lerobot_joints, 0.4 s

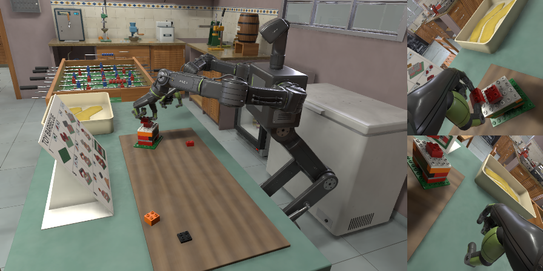R joints 95 52 -90 119 61 -75 65, 487 -175 88, 1 -1 -100, 99 10 0, 27, tips 16 18 106, 17 76 108, 6 43 74, -10 40 66, -21 39 60. L joints 104 26 -100 79 82 -57 38, 620 75 124, 0 -1 -100, -94 34 0, 16, tips 17 -25 107, 17 -67 108, 7 -45 62, -10 -42 56, -22 -42 51. Torso joints 345. Base. Camera 606 1221 581, -19 -89 -42, -98 19 4
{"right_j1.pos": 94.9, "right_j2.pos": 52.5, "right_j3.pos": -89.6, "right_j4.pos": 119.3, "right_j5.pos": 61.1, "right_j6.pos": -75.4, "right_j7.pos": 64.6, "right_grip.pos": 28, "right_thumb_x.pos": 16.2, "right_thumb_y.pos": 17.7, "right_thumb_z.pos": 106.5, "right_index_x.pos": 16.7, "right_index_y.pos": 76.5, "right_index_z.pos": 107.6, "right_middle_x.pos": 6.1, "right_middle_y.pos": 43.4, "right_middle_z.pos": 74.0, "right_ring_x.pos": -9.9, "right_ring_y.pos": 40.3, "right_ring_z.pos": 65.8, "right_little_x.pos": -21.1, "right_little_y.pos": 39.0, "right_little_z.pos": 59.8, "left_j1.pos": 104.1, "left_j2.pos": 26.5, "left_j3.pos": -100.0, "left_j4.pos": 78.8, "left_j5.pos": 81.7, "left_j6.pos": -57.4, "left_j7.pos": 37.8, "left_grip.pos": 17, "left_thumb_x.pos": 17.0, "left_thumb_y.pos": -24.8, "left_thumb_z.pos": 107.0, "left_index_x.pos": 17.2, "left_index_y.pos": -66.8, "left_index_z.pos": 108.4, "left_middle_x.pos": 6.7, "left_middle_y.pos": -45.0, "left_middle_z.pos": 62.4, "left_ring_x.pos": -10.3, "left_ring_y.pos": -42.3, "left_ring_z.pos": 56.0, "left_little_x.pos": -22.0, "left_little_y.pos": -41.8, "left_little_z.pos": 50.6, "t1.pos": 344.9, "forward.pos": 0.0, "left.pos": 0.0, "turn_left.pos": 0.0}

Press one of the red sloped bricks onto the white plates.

{"right_j1.pos": 94.9, "right_j2.pos": 52.5, "right_j3.pos": -89.6, "right_j4.pos": 119.3, "right_j5.pos": 61.1, "right_j6.pos": -75.3, "right_j7.pos": 64.5, "right_grip.pos": 28, "right_thumb_x.pos": 16.1, "right_thumb_y.pos": 17.2, "right_thumb_z.pos": 105.9, "right_index_x.pos": 16.7, "right_index_y.pos": 76.5, "right_index_z.pos": 107.7, "right_middle_x.pos": 5.8, "right_middle_y.pos": 43.5, "right_middle_z.pos": 73.7, "right_ring_x.pos": -10.0, "right_ring_y.pos": 40.4, "right_ring_z.pos": 65.9, "right_little_x.pos": -20.9, "right_little_y.pos": 38.9, "right_little_z.pos": 59.7, "left_j1.pos": 103.3, "left_j2.pos": 27.1, "left_j3.pos": -100.2, "left_j4.pos": 79.8, "left_j5.pos": 80.9, "left_j6.pos": -56.7, "left_j7.pos": 38.0, "left_grip.pos": 1, "left_thumb_x.pos": 17.6, "left_thumb_y.pos": -38.3, "left_thumb_z.pos": 101.0, "left_index_x.pos": 20.2, "left_index_y.pos": -50.8, "left_index_z.pos": 100.3, "left_middle_x.pos": 6.7, "left_middle_y.pos": -44.5, "left_middle_z.pos": 62.7, "left_ring_x.pos": -10.5, "left_ring_y.pos": -42.6, "left_ring_z.pos": 56.0, "left_little_x.pos": -21.6, "left_little_y.pos": -41.8, "left_little_z.pos": 50.4, "t1.pos": 344.9, "forward.pos": -0.1, "left.pos": 0.1, "turn_left.pos": 0.0}
